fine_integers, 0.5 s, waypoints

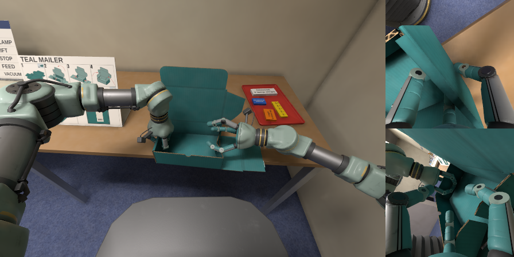R 485 -76 906, 31 93 -19, -6 -18 -98, 63, tips 0 -40 147, 35 20 147, -34 20 147. L 498 118 821, 1 6 -100, 11 99 7, 3, tips 0 16 144, 5 -4 139, -5 -5 140. Base. Head -1 47. Camera 102 -2 1340, 68 -1 -73, -1 -100 0
48461,-7612,90587,-17426,2831,-2363,6317,0,-3955,14653,3461,1959,14676,-3417,1965,14659,49806,11837,82059,1701,31303,1024,346,0,1577,14437,483,-448,13916,-512,-452,13968,0,0,0,-92,8206

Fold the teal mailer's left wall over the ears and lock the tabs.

48327,-7462,89470,-17289,2802,-2333,7719,0,-3987,14731,4139,3179,14675,-3758,3089,14587,49945,12006,81946,1671,31323,1108,1212,0,-363,13378,-1180,637,12729,1198,631,12735,6,-2,-1,-92,8206
